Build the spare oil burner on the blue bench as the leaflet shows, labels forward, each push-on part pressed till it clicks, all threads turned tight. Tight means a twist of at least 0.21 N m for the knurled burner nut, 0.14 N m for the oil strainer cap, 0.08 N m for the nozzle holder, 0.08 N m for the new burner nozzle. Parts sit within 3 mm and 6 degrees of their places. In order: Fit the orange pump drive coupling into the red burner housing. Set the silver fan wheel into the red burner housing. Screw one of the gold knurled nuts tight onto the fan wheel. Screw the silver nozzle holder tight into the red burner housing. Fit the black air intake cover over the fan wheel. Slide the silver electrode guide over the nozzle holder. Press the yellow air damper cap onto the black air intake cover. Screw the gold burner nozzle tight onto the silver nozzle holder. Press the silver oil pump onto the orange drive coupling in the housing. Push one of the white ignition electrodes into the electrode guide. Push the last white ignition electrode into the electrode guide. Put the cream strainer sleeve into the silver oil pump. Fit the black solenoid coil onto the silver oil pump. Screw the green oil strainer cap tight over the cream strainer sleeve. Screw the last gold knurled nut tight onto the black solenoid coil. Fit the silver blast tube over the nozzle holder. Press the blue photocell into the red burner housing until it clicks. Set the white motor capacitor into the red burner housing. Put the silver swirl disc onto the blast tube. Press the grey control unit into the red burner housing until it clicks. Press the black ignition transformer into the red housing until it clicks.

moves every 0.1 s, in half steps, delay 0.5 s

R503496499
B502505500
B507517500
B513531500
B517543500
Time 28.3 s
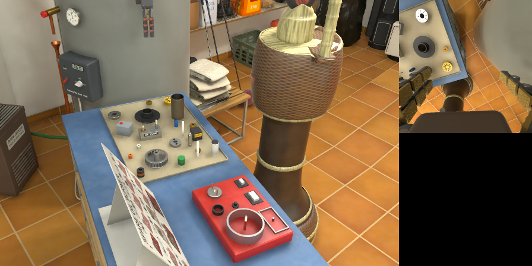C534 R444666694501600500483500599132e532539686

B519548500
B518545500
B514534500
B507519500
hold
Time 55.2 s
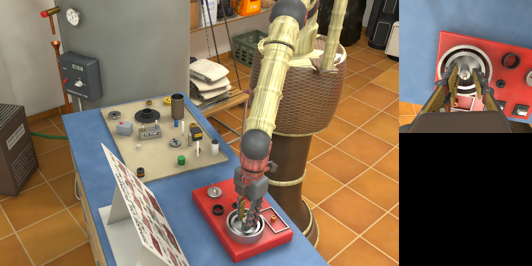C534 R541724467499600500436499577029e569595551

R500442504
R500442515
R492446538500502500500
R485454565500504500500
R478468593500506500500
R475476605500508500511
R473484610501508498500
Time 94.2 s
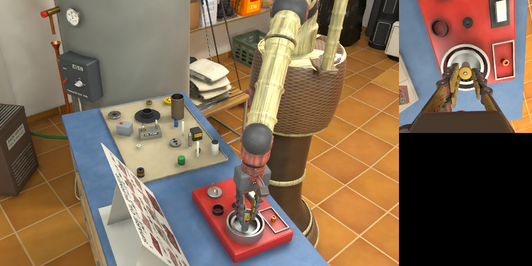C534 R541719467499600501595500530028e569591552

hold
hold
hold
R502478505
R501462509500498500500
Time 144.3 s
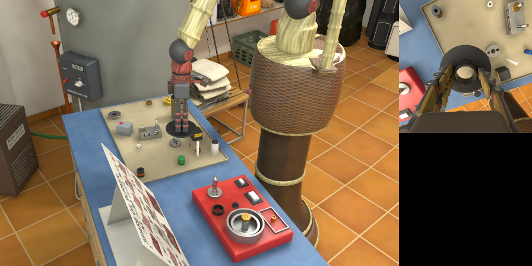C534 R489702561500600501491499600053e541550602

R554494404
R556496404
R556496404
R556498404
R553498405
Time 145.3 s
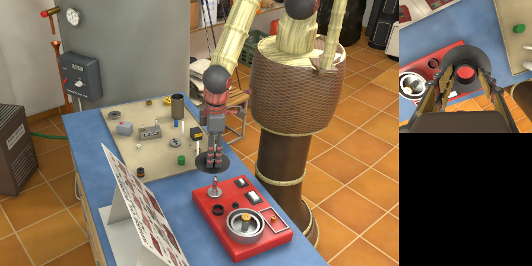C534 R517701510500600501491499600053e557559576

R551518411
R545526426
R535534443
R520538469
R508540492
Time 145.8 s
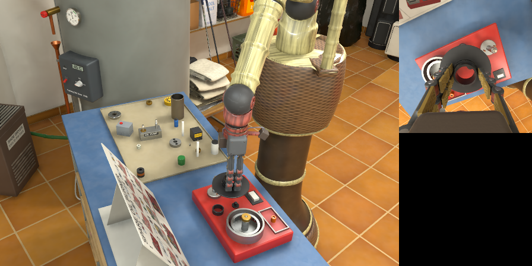C534 R531702485500600501491499600053e565570563

R500534504
R499528506497500501500
R500516504
R503504503
hold
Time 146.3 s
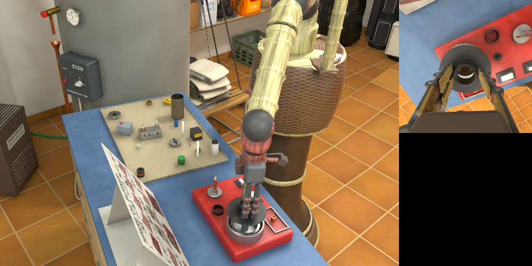C534 R541710467500600501491499600053e570586553

hold
hold
hold
hold
hold
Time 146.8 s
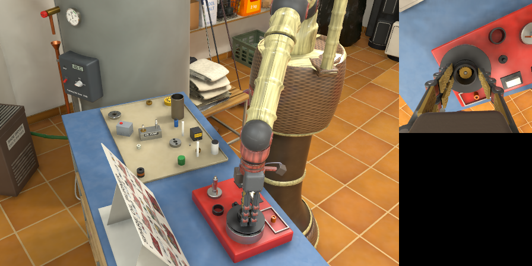C534 R541717467499600500491500600053e569590552

hold
R502502505
R502508505
R502514505
R501512503
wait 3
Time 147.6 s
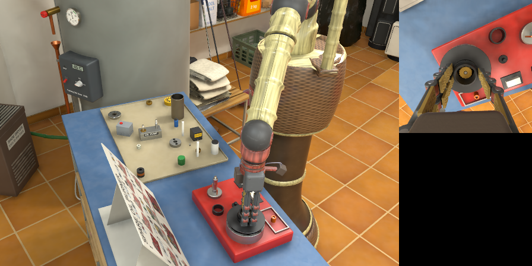C534 R541717467499600500490500600053e569590552

R503500503497500501500
R503494503
R503494503497500501500
R502492505
R500494504
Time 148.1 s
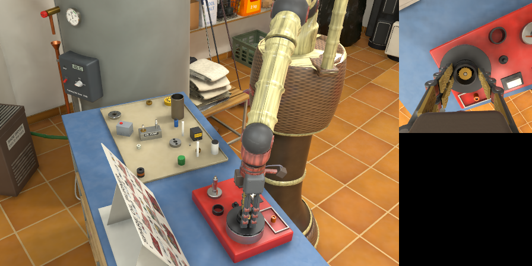C534 R541719467499600501491499600053e569593552

R500496504
R501498503
hold
R504498502
R506498501
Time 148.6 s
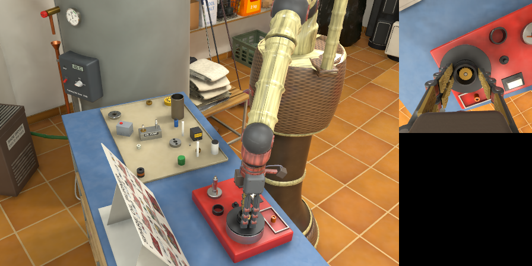C534 R541719467498600500491500600053e570591552

R506498502
R505498504
R504496506
R503494508
R501494507
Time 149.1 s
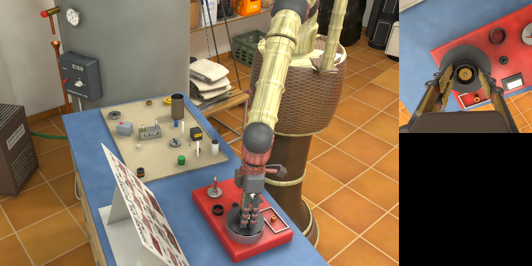C534 R540719467498600500491500600053e570592552

R499494506
hold
R498496506
R500500504
R501506503
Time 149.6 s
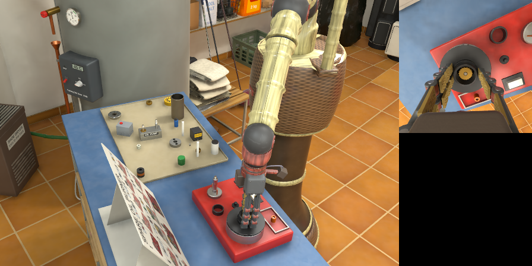C534 R541719467498600500491500600053e570591552

hold
hold
hold
R503500503501500503510
Re500514489
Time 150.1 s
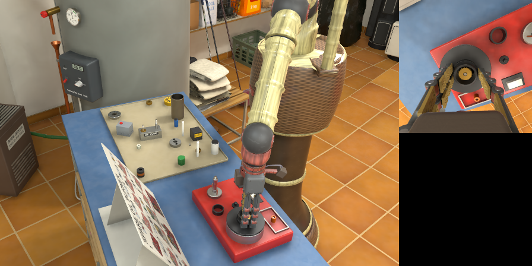C534 R541719467498600500491500600053e570591552

hold
R503500503500500500500
hold
hold
hold
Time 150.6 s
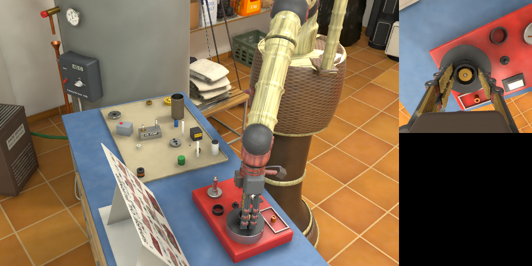C534 R541720467498600500491500600053e570592552

hold
hold
hold
R501476503
R500454504
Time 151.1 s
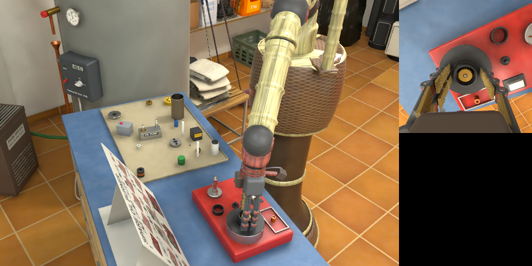C534 R541721467498600500491500600063e570592551

R499432506
R497428518501500498500
R485430541
R468440569501500498497
R456458592
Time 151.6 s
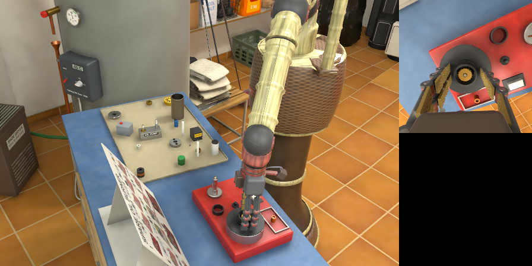C534 R541720467498600500491499600063e570591552

R452470603501500498500
R452486608
R452494608
R453502606503500499500
R453506606
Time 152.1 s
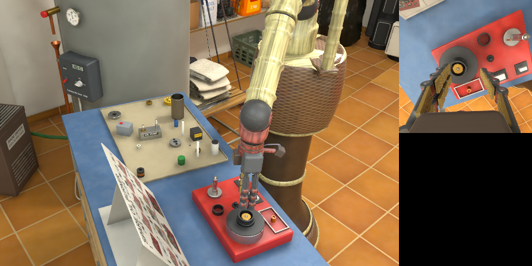C534 R537704474498600500491500600063e568575558

R453510606
R452512608
R450514607
R452516608
R453518606
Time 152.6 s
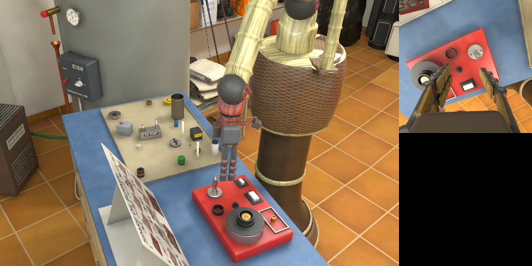C534 R524701501500600499491501600060e561561572

R453520604
R452524603
R453526604
R452526603
R453528604
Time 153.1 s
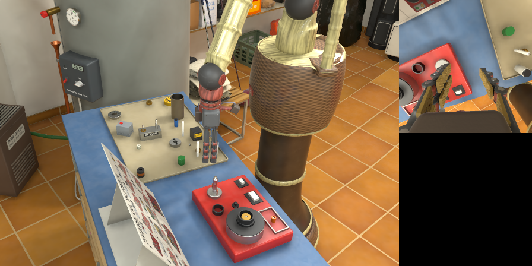C534 R511705527500600500491500600060e552556583

R452530601
R456534603
R457536601
R456538599
R458544589
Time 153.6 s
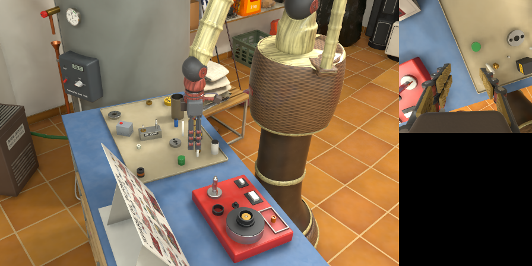C534 R498712553501600500491500600060e541556595

R466548575
R480546548
R491536522
R499520506
hold
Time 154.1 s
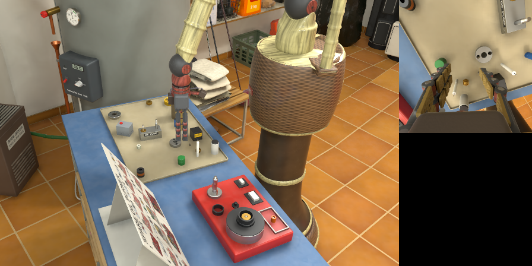C534 R486722578501600500490501600060e529560607

hold
hold
R501514503
R502530501
R502536501
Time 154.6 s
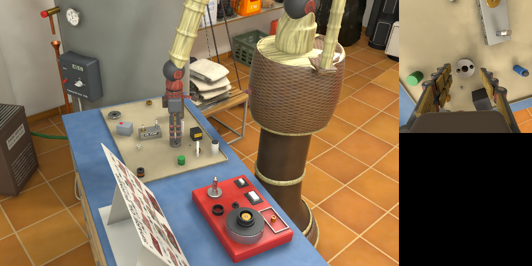C534 R480732589501600500491500600060e522569611

R500526500
R501514503
R503502503
hold
R504494502500500500476
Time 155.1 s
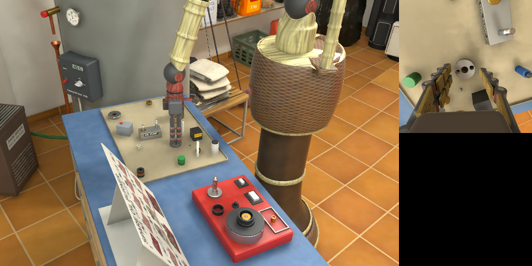C534 R481736589500600500491500600060e521571610

R502496501
hold
hold
hold
hold
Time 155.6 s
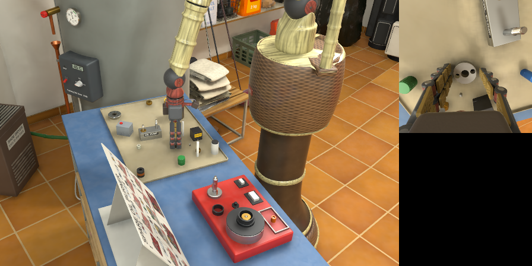C534 R481740589500600500491500600060e520575610

hold
hold
hold
hold
hold
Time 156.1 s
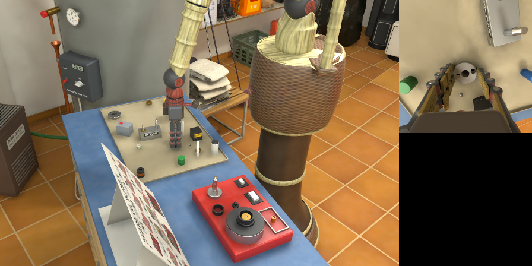C534 R481740589500600500490500600048e520575609

hold
hold
hold
R502498501
hold
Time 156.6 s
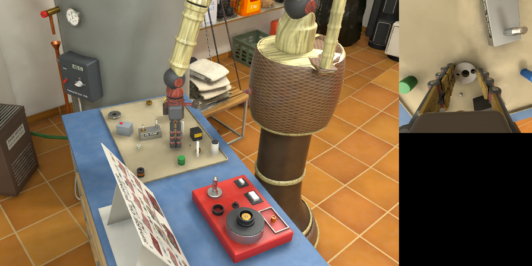C534 R481740589500600500491500600047e520575609

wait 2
R505480493
R512462481
R521444457
R534440436500498500500
R539438419500496500500
R541442413
R540444411499496497500
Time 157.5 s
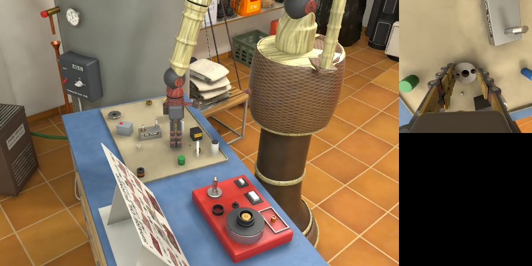C534 R481738588500600500491500600047e520574609

R540444413499496497500
R540444411
R542446411500496500500
R545450410
R546452409498496499500
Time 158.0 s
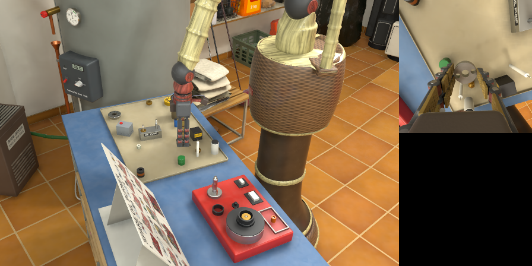C534 R490724569499600501489499599047e531564601

R543454405
R543456405498496499500
R545462406
R545466404498496499500
R547478405
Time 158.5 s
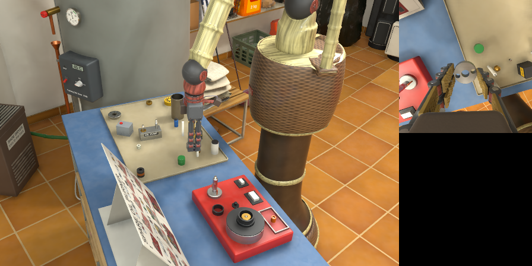C534 R500711546500600501485499599047e543557592

R545488406498496499500
R539512425
R526528444
R515538474
R505532493
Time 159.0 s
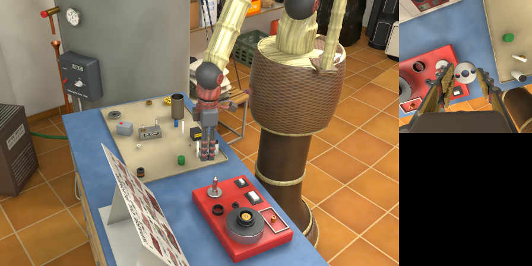C534 R511702521500600501482499598047e552556582

R500516504
hold
hold
hold
hold
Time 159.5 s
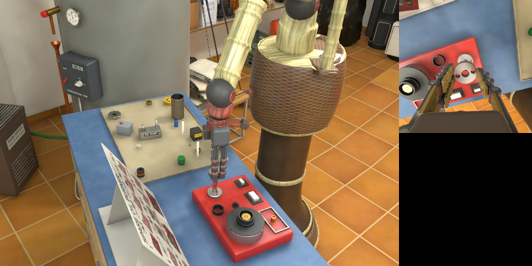C534 R519708505500600501481499598047e556565572

hold
R503504503
R502510505500502500500
R502514505
R501512503
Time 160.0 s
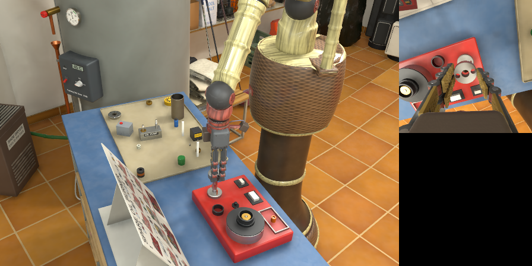C534 R518710506500600500481500598047e556566571

R502512501
R501512503
R501506503
hold
hold
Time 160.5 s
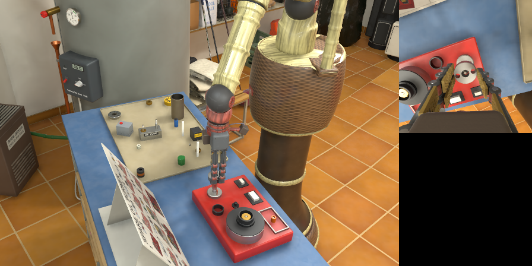C534 R518713506500600501482500598047e556568571

R503506503
R503518503
R503528503
R501528503
R501528503
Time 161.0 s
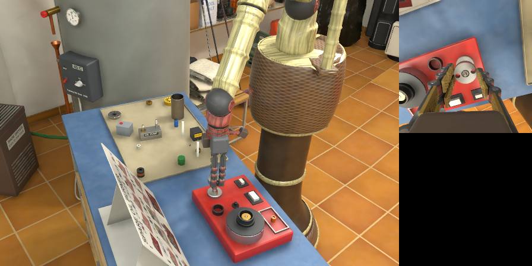C534 R518715506500600501482499598047e555570570

R501526503
R501522503
R501518503
R501510503
hold
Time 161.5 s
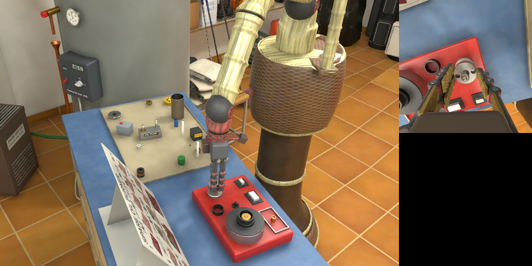C534 R518722506500600501482499598047e554574568

R503500503
hold
R503500503499500502510
R503500503499500502508
Re492510488
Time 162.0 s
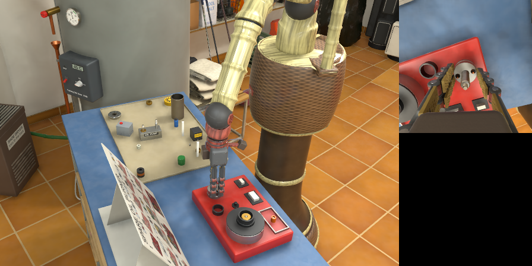C534 R518727506500600501482499598047e553578567

hold
hold
hold
hold
hold
hold
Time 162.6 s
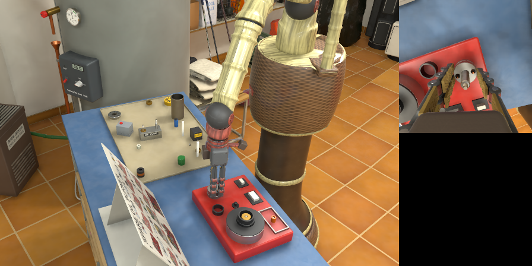C534 R518727506500600501482499598047e553578567

hold
R501478503
R501456503
R502440501
R503438503
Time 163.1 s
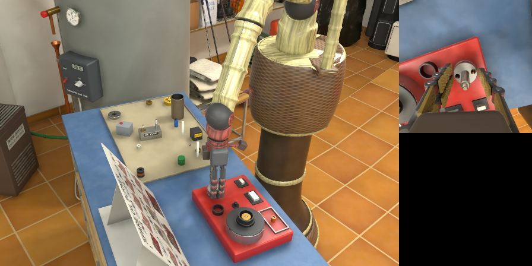C534 R518727506500600500482499598055e553578567

R501438503
R500440504
R497448518
R490458539
R481466570501502498500
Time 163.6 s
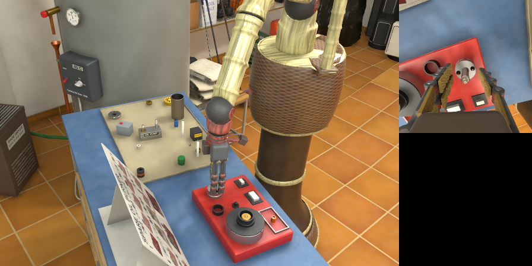C534 R518721506499600500482500598055e554573568

R475472594500504500513
R471478609500504500500
R471482614500504500500
R472484612
R472486612502504501500
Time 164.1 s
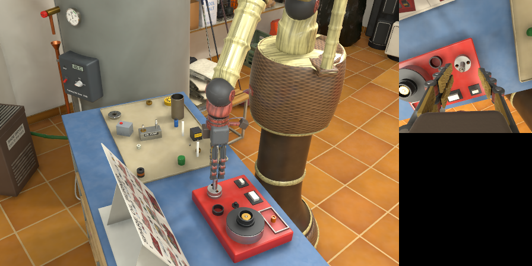C534 R517708509499600500482500598055e556563574

R470488611502504501500
R470490611502504501500
R471490614503504499500
R471492614503504499500
R469492613502504501500
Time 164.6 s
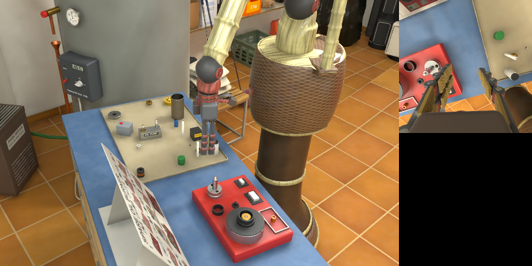C534 R510703535500600499485501599058e551551588

R469492613502504501500
R469494613502504501500
R469494613502504501500
R469496613502504501500
R469496613502506501500
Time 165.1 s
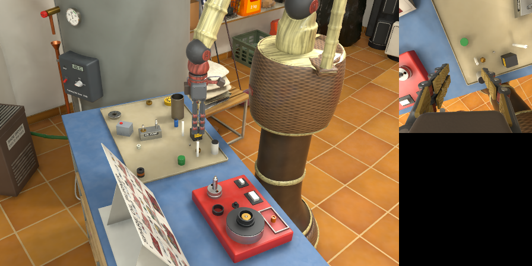C534 R501701563500600499489501599068e546545603

R471500614
R471500614502504501500
R469500613502504501500
R467502612502504501500
R469504613502504501500
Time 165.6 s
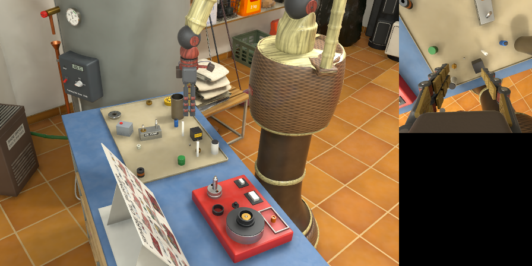C534 R493700591500600499492501600068e541541619

R467506612502504501500
R467508612502504501500
R467512612502504501500
R469516613504506502500
R468520610
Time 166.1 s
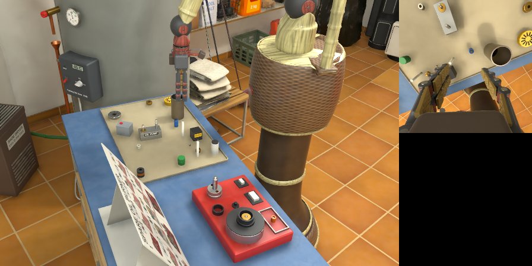C534 R485701620501600499496501600068e536541635

R469528608502504501500
R471538603502504501500
R478554582
R485568556
R493578527
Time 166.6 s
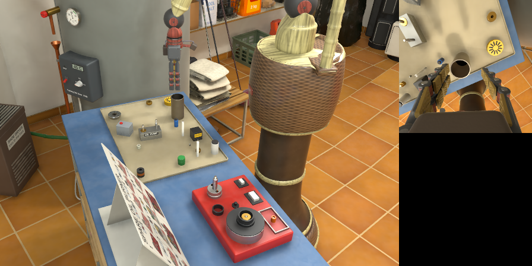C534 R477704648501600499500501600068e530544650

R497580507
R502568496
R502548494
R502522496
R503506499
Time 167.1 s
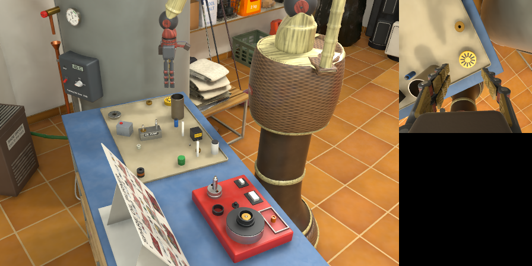C534 R470716671501600499503501600068e521555664

hold
hold
hold
R501498498
R502498496
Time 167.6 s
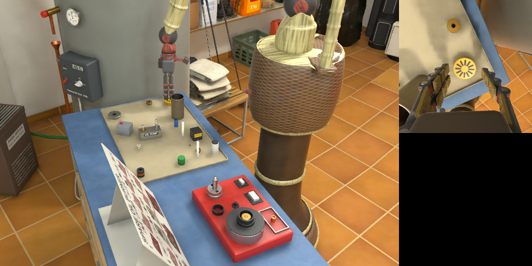C534 R469731671501600500502500600068e514567665

R502498496
hold
hold
R503508499
R503520499
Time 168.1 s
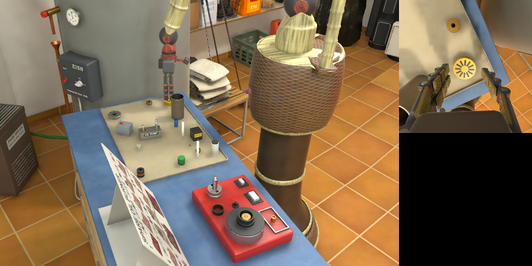C534 R469732671500600500502500600068e514567665

R503530499
R500528500
R504522500
R503514499499502502500
R504508500
hold
